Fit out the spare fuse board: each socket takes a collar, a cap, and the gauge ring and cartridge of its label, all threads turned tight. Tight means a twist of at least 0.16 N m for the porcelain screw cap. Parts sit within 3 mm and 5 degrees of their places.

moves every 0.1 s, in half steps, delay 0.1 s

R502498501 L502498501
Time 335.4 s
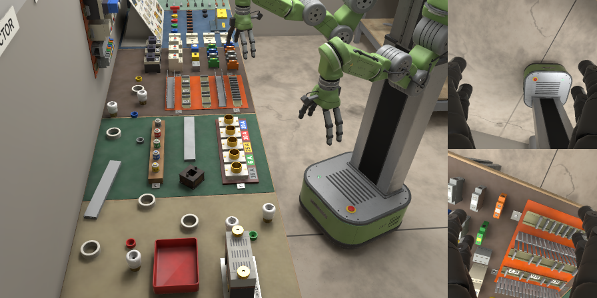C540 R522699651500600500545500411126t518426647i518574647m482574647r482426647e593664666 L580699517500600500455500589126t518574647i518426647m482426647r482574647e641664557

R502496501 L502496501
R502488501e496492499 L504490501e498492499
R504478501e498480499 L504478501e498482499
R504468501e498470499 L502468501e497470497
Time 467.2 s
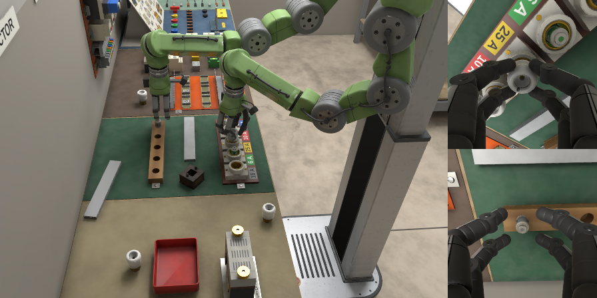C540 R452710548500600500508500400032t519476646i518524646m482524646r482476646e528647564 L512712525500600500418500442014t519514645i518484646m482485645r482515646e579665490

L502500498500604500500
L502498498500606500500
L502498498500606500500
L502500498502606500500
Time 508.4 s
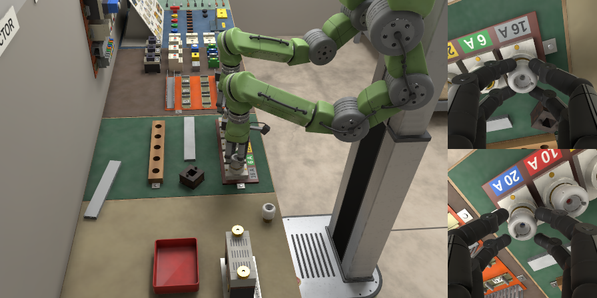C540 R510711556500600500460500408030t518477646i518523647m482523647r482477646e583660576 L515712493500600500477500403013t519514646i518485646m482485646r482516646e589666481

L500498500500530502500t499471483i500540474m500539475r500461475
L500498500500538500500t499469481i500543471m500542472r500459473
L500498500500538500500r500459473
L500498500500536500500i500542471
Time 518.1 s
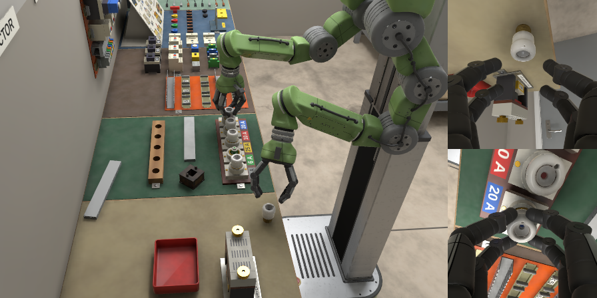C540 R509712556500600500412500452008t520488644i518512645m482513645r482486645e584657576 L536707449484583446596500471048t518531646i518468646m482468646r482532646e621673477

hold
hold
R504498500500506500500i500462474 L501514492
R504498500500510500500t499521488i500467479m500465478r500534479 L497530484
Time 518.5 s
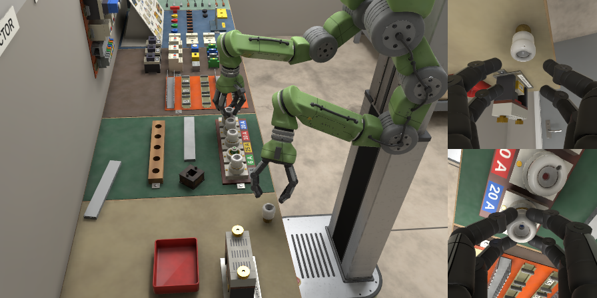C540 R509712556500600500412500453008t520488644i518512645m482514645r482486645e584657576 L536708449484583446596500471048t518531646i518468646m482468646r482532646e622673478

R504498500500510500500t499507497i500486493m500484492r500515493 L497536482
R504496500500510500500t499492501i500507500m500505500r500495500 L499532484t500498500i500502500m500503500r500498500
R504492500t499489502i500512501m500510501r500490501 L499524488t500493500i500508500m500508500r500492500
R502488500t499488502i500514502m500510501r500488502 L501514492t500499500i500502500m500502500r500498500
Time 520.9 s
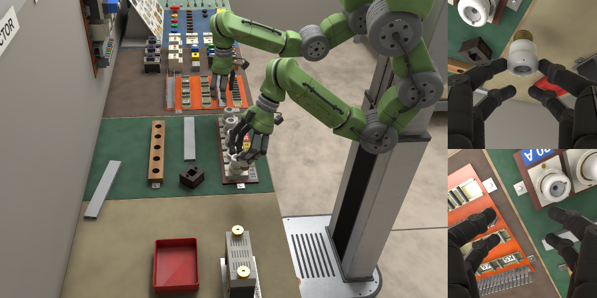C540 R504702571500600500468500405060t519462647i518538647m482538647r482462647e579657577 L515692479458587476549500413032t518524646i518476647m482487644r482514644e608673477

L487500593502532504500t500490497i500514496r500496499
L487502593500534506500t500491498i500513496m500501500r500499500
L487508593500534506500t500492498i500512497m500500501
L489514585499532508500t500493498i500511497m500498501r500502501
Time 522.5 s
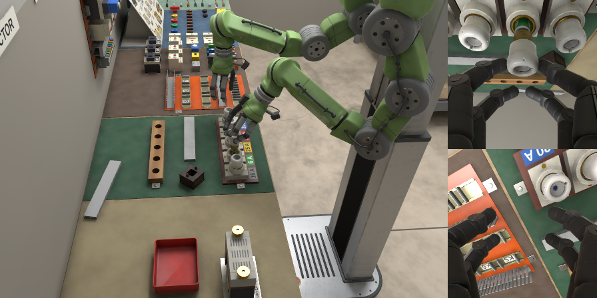C540 R504702571500600500468500405060t519462647i518538647m482538647r482462647e579657577 L510701508444583496508500400032t518524647i518476647m482490643r482510643e607676474

L502526500t500494499i500509498m500496502r500504502
L502524500t500495499i500507498m500494502r500506502
L502520500t500496499i500506498m500494501r500506501
L502514500i500505499m500495501r500505501
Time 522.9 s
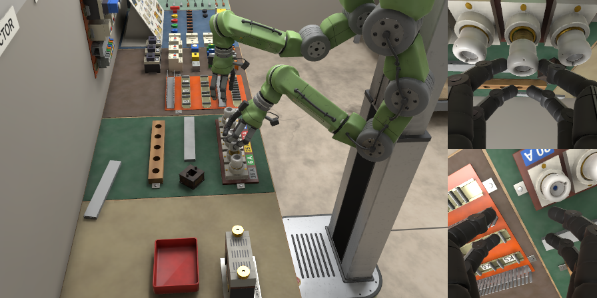C540 R504702571500600500468500405060t519462647i518538647m482538647r482462647e579657577 L510706508444583496508500400033t518524647i518476647m482485645r482515645e609677473

L502506500t500497499i500504499
Lt500499500i500502500m500501500r500499500
Lt500501500i500501500m500503499r500497499
Lt500502500i500499500m500501499r500499499
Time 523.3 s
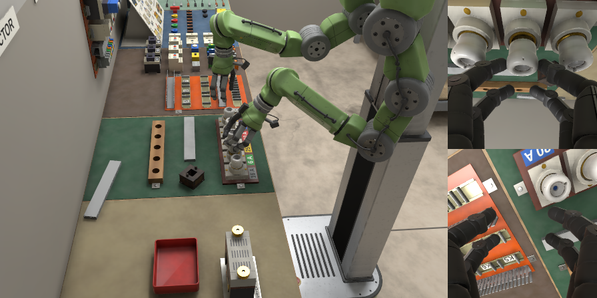C540 R504702571500600500468500405060t519462647i518538647m482538647r482462647e579657577 L510707508444583496508500400035t518525647i518474647m482485645r482516645e609677473

Lt500502500i500498500m500499500r500501500
Lt500503500i500498500m500497500r500503500
Lt500505500i500495500m500492501r500508501
Lm500488501r500512501
Li500497499m500489501r500511501
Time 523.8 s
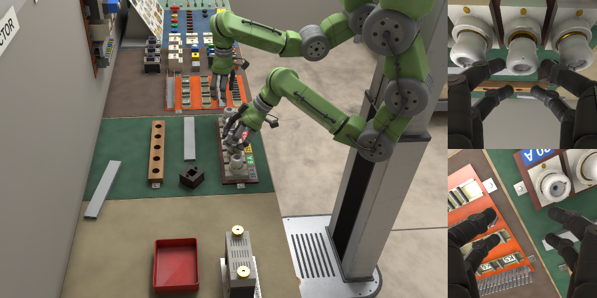C540 R504702571500600500468500405060t519462647i518538647m482538647r482462647e579657577 L510707508444583496508500400044t518530647i518470647m482478645r482523645e609677473

Lm500492501
Lr500504501
hold
hold
hold
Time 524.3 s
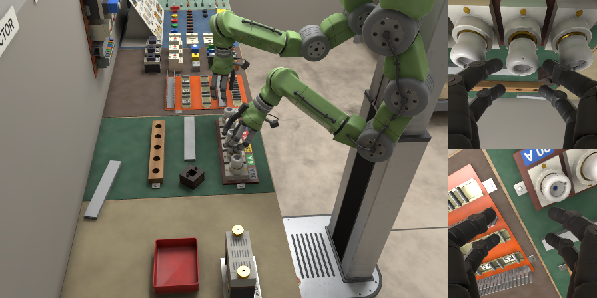C540 R504702571500600500468500405060t519462647i518538647m482538647r482462647e579657577 L510707508444583496508500400046t518531647i518469646m482470646r482530647e609677473

L504498500500500498500
L504496498501500488500
L504496498502500476500
L504496500502500468500
L504496502502500468500
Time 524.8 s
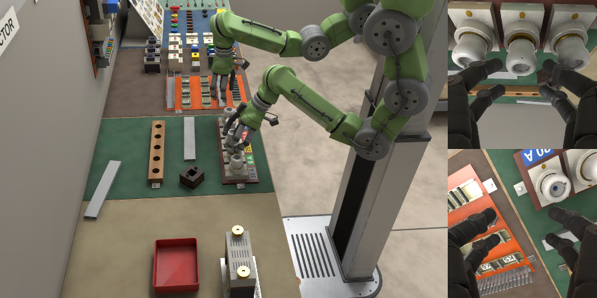C540 R504702571500600500468500405060t519462647i518538647m482538647r482462647e579657577 L511707508454589497508500400046t518531647i518469646m482470646r482530647e603676477

L502498502502500468500
L504502500503500466500
L504504498502500468500
L504506500502500468500
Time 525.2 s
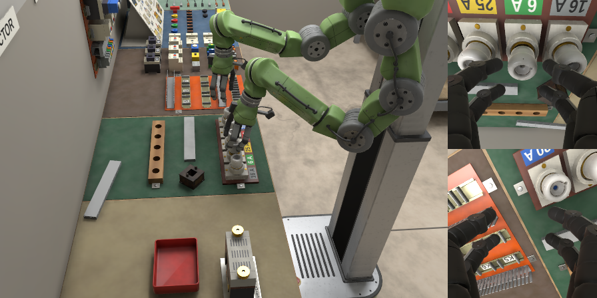C540 R504703571500600500468500405060t519462647i518538647m482538647r482462647e579657577 L512708508477597498508500400046t518531647i518469646m482470646r482530647e592673482

L506510500502500468500
L504512500502494470500t500496499i500502500m500502500r500497500
L502506500503464482500t500494499i500504500m500504500r500495500
L502502500502432494500m500504500r500495500
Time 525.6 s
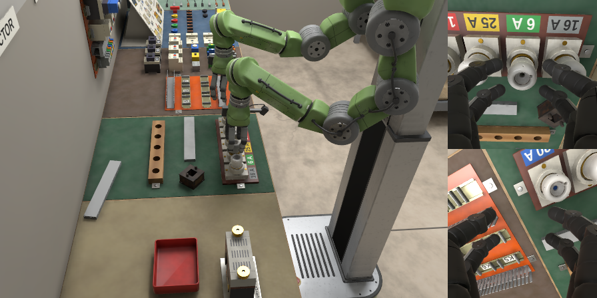C540 R504702571500600500468500405060t519462647i518538647m482538647r482462647e579657577 L513710509499600500512500401043t518529647i518470646m482471646r482529647e583670485

L504498498500416500500t500496500i500504500m500504500r500495500
L504498498500412500500t500497500i500504500m500504500e496504502
L502498500500412500500t500501500i500501500m500501500r500499500
L502500500500412500500t500497499i500506499m500506499r500494498e496500500
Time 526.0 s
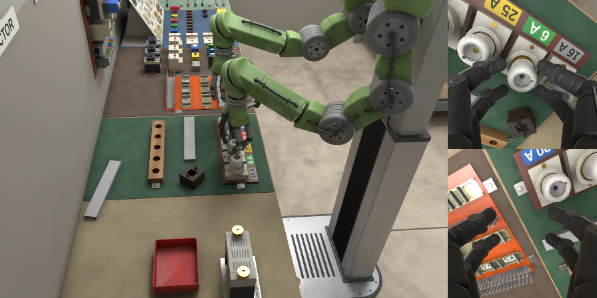C540 R504702571500600500468500405060t519462647i518538647m482538647r482462647e579657577 L513710509500600500568500426033t518524646i518475646m482476646r482524647e583672485

Re498508500 L502500500500412500500t500499500i500501500m500501500r500499500e498498500
L502500500500418500500t500498500i500503499m500503499r500496499e498498500
L502500498500448500500t500494499i500508498m500508498r500491498
L502498498t500499500i500502500m500502500r500498500
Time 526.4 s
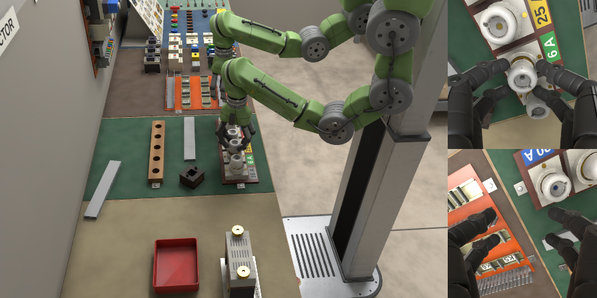C540 R504702571500600500468500405060t519462647i518538647m482538647r482462647e579658577 L513710509500600500598500478029t518522646i518478646m482479646r482521646e583672485

Lt500501501i500498501m500497501r500504501
Lt500500502i500496502m500499502r500504502
Lt500493501m500506501r500502501
Lt500496500i500501500m500502500r500499500
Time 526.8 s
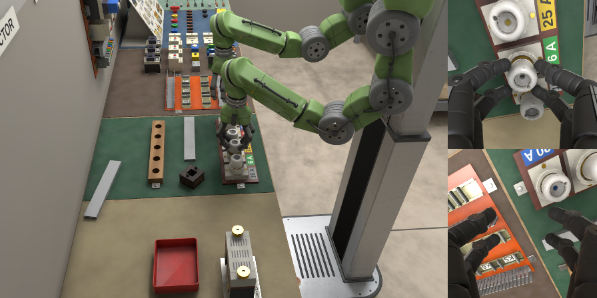C540 R504702571500600500468500405060t519462647i518538647m482538647r482462647e579658577 L513710508500600500598500481027t518521647i518478646m482479647r482521647e583672485

Lt500495498i500509498m500507498r500491498
Lt500493497i500515496m500510496r500486496
Lt500491496i500516495m500514495r500484495
Lt500494497i500509497m500509496r500491497
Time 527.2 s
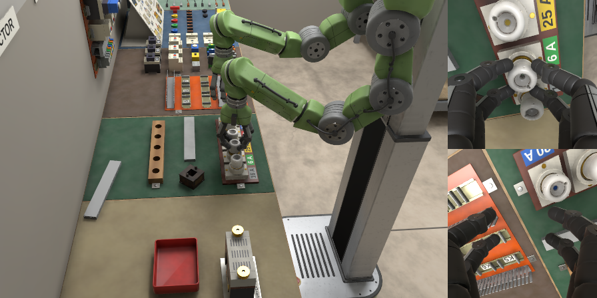C540 R504702571500600500468500405060t519462647i518538647m482538647r482462647e579658577 L513710508500600500598500481018t519517646i518483645m482484646r482516646e583672485

Lm500508497
L502498500
L502500500
L502502500500506500500
L502502500500542500500
L502502500500582500500
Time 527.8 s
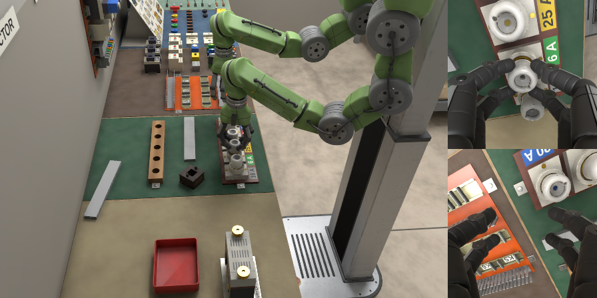C540 R504702571500600500468500405060t519462647i518538647m482538647r482462647e579658577 L513710509500600500597500476016t519516645i518484645m482485645r482515646e583671485

L502502500500602500500t500493498i500510496m500510496r500489496
L502502500500598500500t499492497i500512495m500512495r500487495
L502500500500562500500t499491497
L502500500500524500500i500512496r500487495
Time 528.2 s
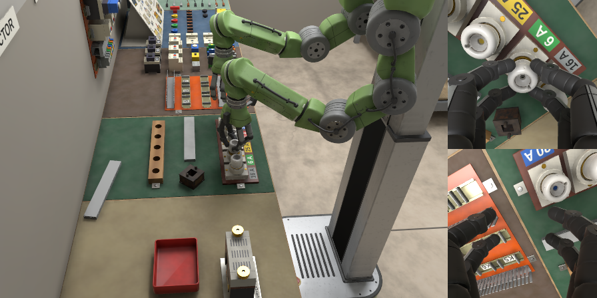C540 R504702571500600500468500405060t519462647i518538647m482538647r482462647e579658577 L513711509500600500560500420016t519516645i518484645m482485645r482515645e583669485

Lt500494498i500510497m500509497r500490496
Li500508498m500507498r500491497
Re500502500 L502500500500506500500t500493498i500511497m500510497r500489496e504492498
L502500500500542500500t499492497i500513495m500512496r500487495
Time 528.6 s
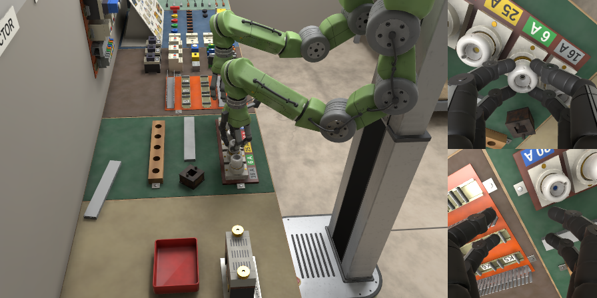C540 R504702571500600500468500405060t519462647i518538647m482538647r482462647e579658577 L513710509500600500556500417016t519516646i518484645m482485645r482515645e583669485

L502500498500582500500t499494498i500510496m500509497r500489496
L502500498500602500500t499496498i500508497m500506498r500492497
L502500500500606500500t499494498i500509497m500508497r500490496
L502500500500604500500i500511496m500510496r500488496
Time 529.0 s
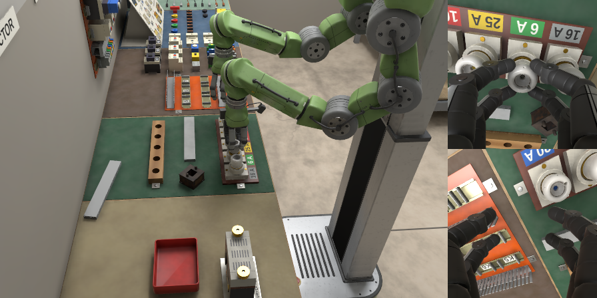C540 R504703571500600500468500405060t519462647i518538647m482538647r482462647e578658577 L513711509500600500500500400016t519516646i518484645m482485646r482515645e584666484

L502500498500604500500t500492497i500513495m500512495r500487495
L502500498500606500500
L502500498500606500500
L502500498500604500500
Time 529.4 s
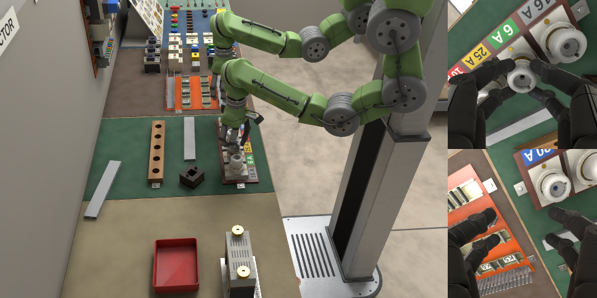C540 R504703571500600500468500405060t519462647i518538647m482538647r482462647e578658577 L513711509501600500429500429015t519515646i518484645m482486645r482515645e585663484

L502500498500604500500
L502500498502606500500
L502500498502606500500
L502500498500606502500
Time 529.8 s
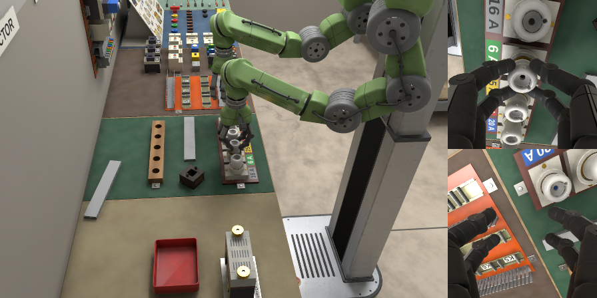C540 R504702571500600500468500405060t519462647i518538647m482538647r482462647e578658577 L513711509501600500400501499015t519515646i518484645m482486645r482515645e585660484

L502498498500604502500
L500498498500604500500
L500500498500606500500
L500498498500606502500
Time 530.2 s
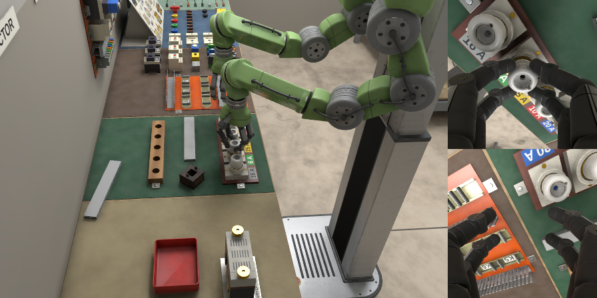C540 R504702571500600500468500405060t519462647i518538647m482538647r482462647e578658577 L513711509501600500428501570015t519515645i518484645m482486645r482515645e586657484

L500498500500606500500
L500498500500606500500i501513495m501511496r501487495
L500498500502606500500
L500498500502604500500
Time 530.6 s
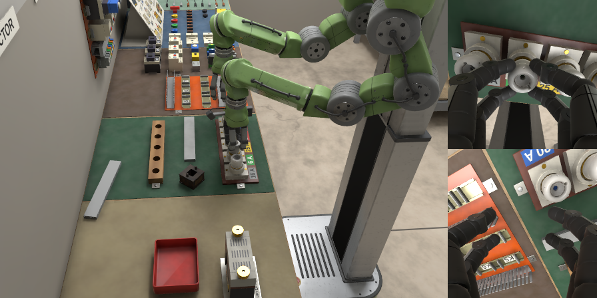C540 R504702571500600500468500405060t519462647i518538647m482538647r482462647e578658577 L513711509501600499499501600015t519515646i518484645m482486645r482515645e586653484

L502498500500596502500t499495498i501510496m501508497r501490496
L502498500500562502500t500498499i500504499m500503499r500496499
Lt500501500i500499500m500499500r500501500
Lt500501500i500499500m500499500r500501500
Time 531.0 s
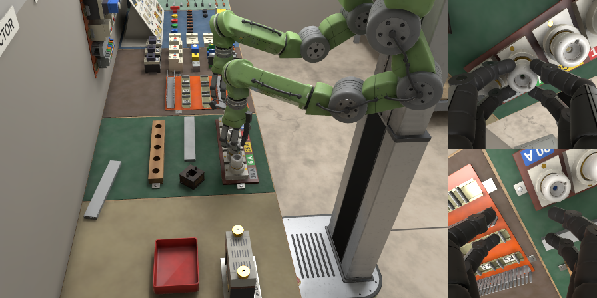C540 R504702571500600500468500405060t519462647i518538647m482538647r482462647e578658577 L513711509500600500552500585016t519516646i518484645m482485646r482515646e586652484

L500498500500490500500t500502500i500498500m500498500r500502500
L500498500500452500500t500502500i500498500m500498500r500502500
L500498500500414500500t500503500i500497500m500496500r500504500
L502496500500394500500
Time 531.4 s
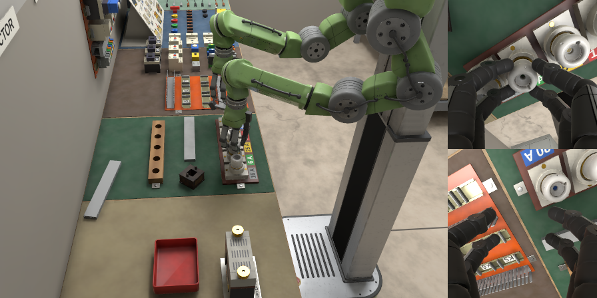C540 R504702571500600500468500405060t519462647i518538647m482538647r482462647e578658577 L513711509500600500531500595021t519519646i518481646m482482646r482518646e586653484

L502498500500392500500i500499500
L502498500500392500500r500502500
L502498498500392500500t499502500i500499500m500498500
L502496500500392500500i500498501r500502501
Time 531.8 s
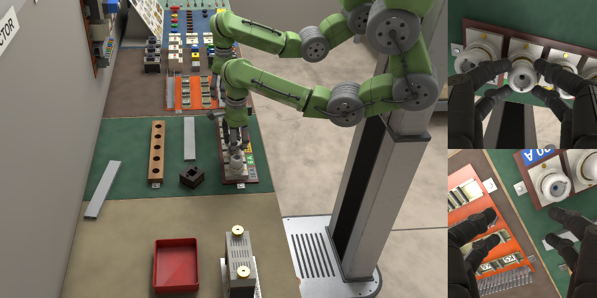C540 R504703571500600500468500405060t519462647i518538647m482538647r482462647e578658577 L513711509500600500454500589025t519520646i518480646m482480646r482521646e586657484

L502498500500392500500t499502501m500498501
L504500500500392500500i500498501
L502498498500392500500
L502498500500392500500
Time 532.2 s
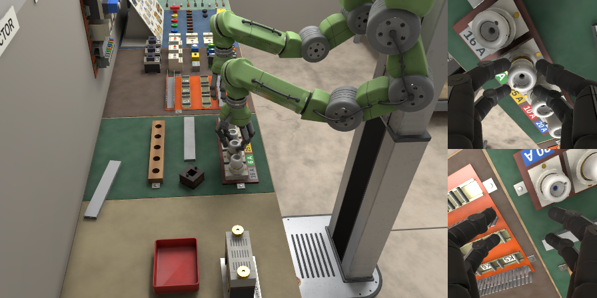C540 R504702571500600500468500405060t519462647i518538647m482538647r482462647e579658577 L513710509500600500404500528029t518523647i518478647m482478647r482523647e585660484

L502500500500390500500
L502500500500392500500
L502498500500392500500
L502500500500392498500
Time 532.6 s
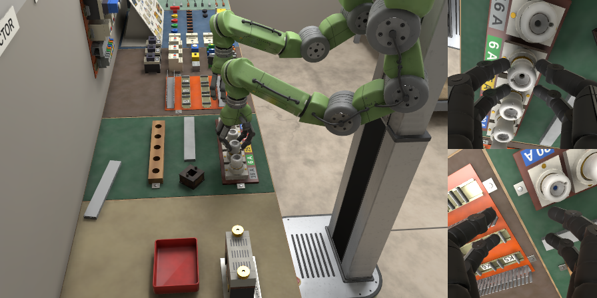C540 R504702571500600500468500405060t519462647i518538647m482538647r482462647e578658577 L513710509500600500413500450029t518523647i518477647m482477647r482523647e585664484

L502500500500400500500
L502498498500436500500
hold
hold
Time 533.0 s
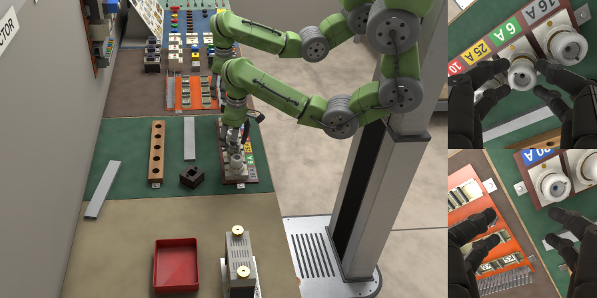C540 R504702571500600500468500405060t519462647i518538647m482538647r482462647e579658577 L513710508500600500455500410029t518523647i518477647m482478647r482523647e584666484

L502500500
L502500500500492500500
L502500500500456500500
L502498500500416500500
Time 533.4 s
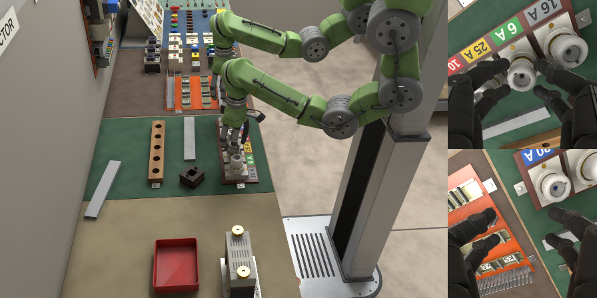C540 R504702571500600500468500405060t519462647i518538647m482538647r482462647e579658577 L513710509500600500461500408029t518523647i518477647m482478647r482523647e584667484

L502498500500396500500
L502498500500392500500
L502500500500392500500
L502500500500392500500
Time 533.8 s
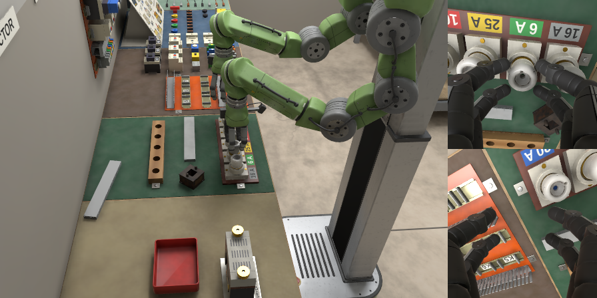C540 R504702571500600500468500405060t519462647i518538647m482538647r482462647e579658577 L513710509500600500535500406029t518523647i518477647m482478647r482523647e583670485

L502502498500392500500
L502502498500392500500t500497500i500503500m500503500r500497500
L502500500500392500500t500491500i500509500m500509500r500491500
L500500500500400500500t500495500i500503500m500503500r500497500
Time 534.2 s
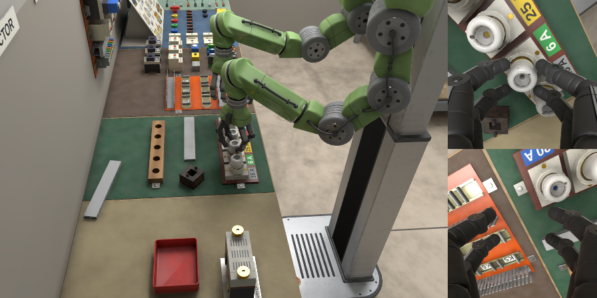C540 R504702571500600500468500405060t519462647i518538647m482538647r482462647e579658577 L513711509500600500592500461027t518521647i518479647m482479647r482521647e582673485

L502500500500438500500t500495499i500507498m500508498r500493498
L502500498t500491496i500511495m500513495r500488495
Lt500488495i500516494m500517493r500484494
L502500500500508502500
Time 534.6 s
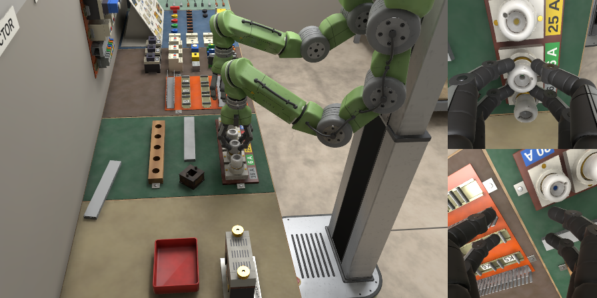C540 R504702571500600500468500405060t519462647i518538647m482538647r482462647e579658577 L513711509500600500600500497016t518516646i518484646m482484646r482516646e582674485

L502500500500546502500t500490496
L502500500500586500500i500513495
L502500500500604500500
L502500500500608500500
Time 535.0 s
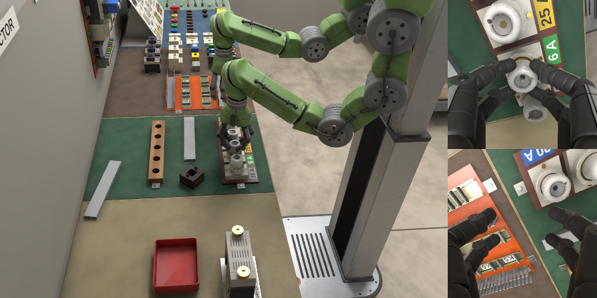C540 R504702571500600500468500405060t519462647i518538647m482538647r482462647e579658577 L513711509500600500590500456014t519515646i518485646m482485646r482515646e583673485

L502500500500610500500
L502500500500610500500
L502500498500608500500
L502500498500608500500
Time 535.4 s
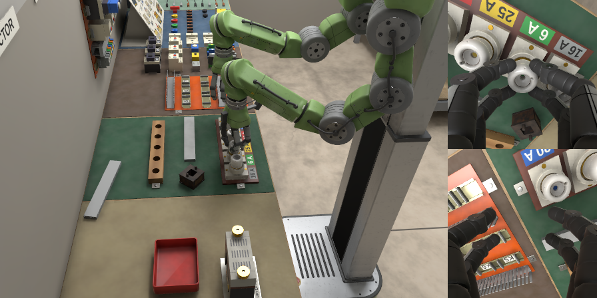C540 R504702571500600500468500405060t519462647i518538647m482538647r482462647e579658577 L513711509500600500530500405014t519515646i518485646m482485646r482515646e583670485

L502500500500608500500
L502500500500608502500
L502500498500608502500
L502500498500608500500
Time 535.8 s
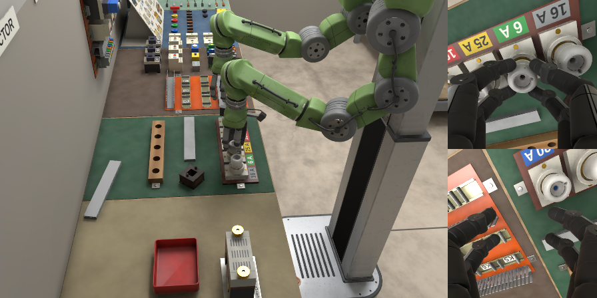C540 R504702571500600500468500405060t519462647i518538647m482538647r482462647e578658577 L513711509500600500453500412014t519515646i518485646m482485646r482515646e584668484

L502500500500608500500
L502500498500608500500
L502500498500610500500
L502500500500608500500
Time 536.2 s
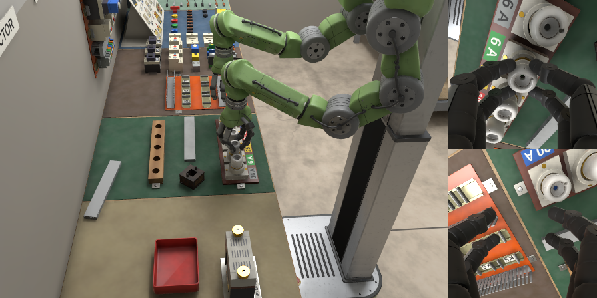C540 R504702571500600500468500405060t519462647i518538647m482538647r482462647e578658577 L513711509501600500404501473014t519515646i518485646m482485646r482515646e585664484

L502500500500608500500
L502500498500608500500
L500500498500610500500
L502500500502610500500
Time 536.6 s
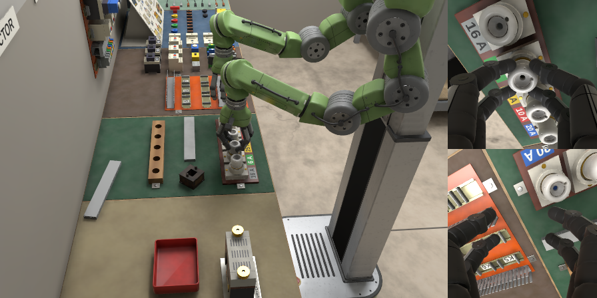C540 R504702571500600500468500405060t519462647i518538647m482538647r482462647e578658577 L513712509501600500414501551014t519515646i518485646m482485646r482515646e585661484

L502498500502608500500
L502500500500608500500
L502500500500608502500
L502500500500608502500
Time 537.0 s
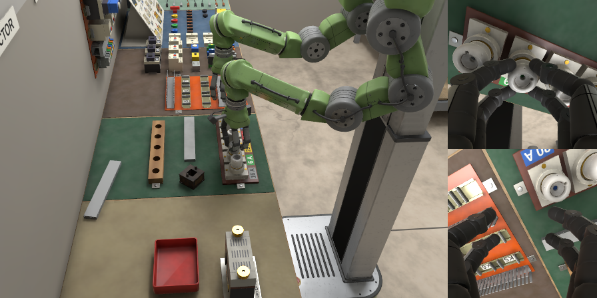C540 R504702571500600500468500405060t519462647i518538647m482538647r482462647e578658577 L513712509501600499477501597014t519515646i518485646m482485646r482515646e586658484

L502500500500608500500i501513495m501513495r501487495
L502500500500602500500t499493497i501510496m501510496r501490496
L500498500500562500500t500498499i500504499m500504499r500496499
L502498500500522500500t500501500i500499500m500499500r500501500
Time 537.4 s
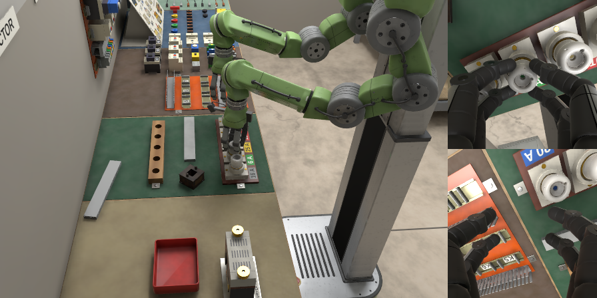C540 R504702571500600500468500405060t519462647i518538647m482538647r482462647e578658577 L513712509500600500549501587014t519515646i518485646m482485646r482515646e586656484

Lt500501500i500499500m500499500r500501500
Lt500502500i500498500m500498500r500502500
Lt500502500i500498500m500498500r500502500
Lt500504500i500496500m500496500r500504500
Lr500504500
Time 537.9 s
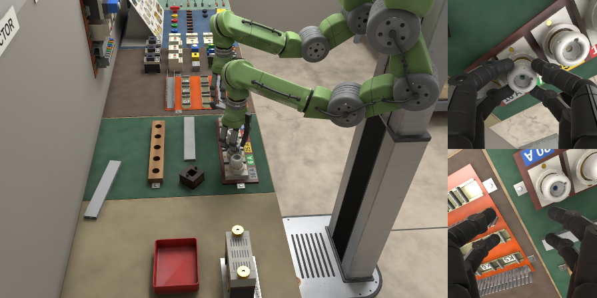C540 R504702571500600500468500405060t519462647i518538647m482538647r482462647e578658577 L513712509500600499552501585020t519518646i518482646m482482646r482518646e586655484

hold
Lt500502500i500498500m500498500
L502500498500498500500t499502500r500501500
L502500498500484500500r500501500
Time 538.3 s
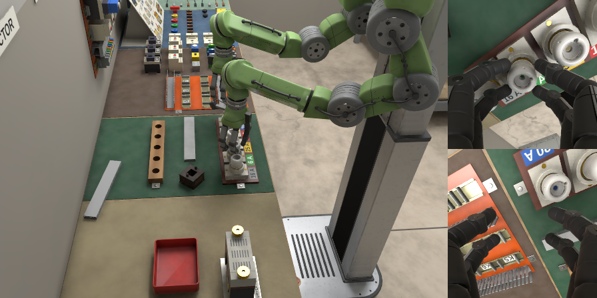C540 R504702571500600500468500405060t519462647i518538647m482538647r482462647e578658577 L513712509500600499552501586028t519522646i518478646m482478646r482521646e586656484

L502498500500446500500t499501501i500499501r500501501
L502496500500410500500
L500496500500394500500m500499500
L500498500500392500500
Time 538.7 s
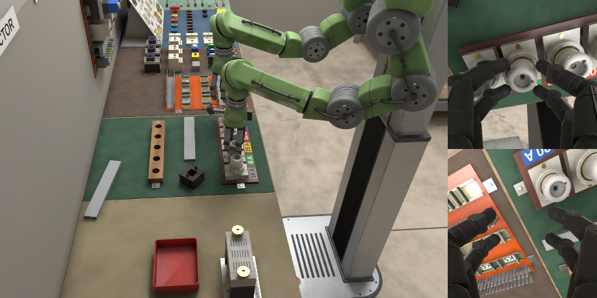C540 R504702571500600500468500405060t519462647i518538647m482538647r482462647e578658577 L513711509500600500498500600030t518523647i518477647m482478646r482523647e586658484

L502498500500392500500
L502496500500392500500
L502496498500392500500
L502498498500392500500
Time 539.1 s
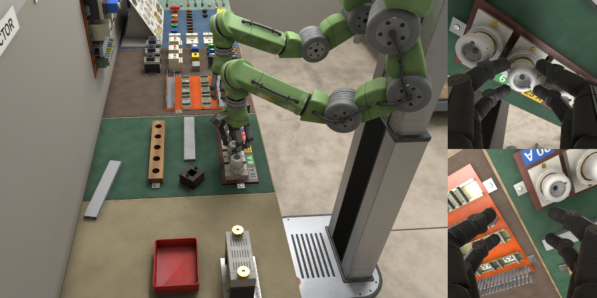C540 R504702571500600500468500405060t519462647i518538647m482538647r482462647e579658577 L513711509501600500426500568030t518523647i518477647m482477646r482523647e585661484

L502498500500392500500
L502498500500392500500
L502500500500392500500
L502500500500392500500
